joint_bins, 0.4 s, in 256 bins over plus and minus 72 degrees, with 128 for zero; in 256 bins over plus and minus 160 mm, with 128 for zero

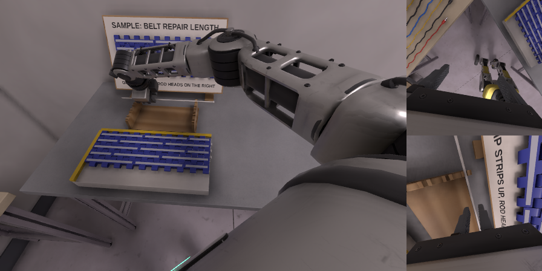R joints 83 10 -101 50 62 -71 -5, 653 -151 76, 40 -29 -87, 70 -51 50, 20. L joints -4 112 42 123 -50 105 -132, 270 300 371, 0 0 -100, 0 -100 0, 110. Torso joints 466. Base. Head -32 51. Camera 105 -40 483, 54 -33 -78, -53 -85 0

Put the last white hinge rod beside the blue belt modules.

126 126 128 121 128 131 125 46 128 128 128 128 128 128 128 255 128 128 128 128 128 128
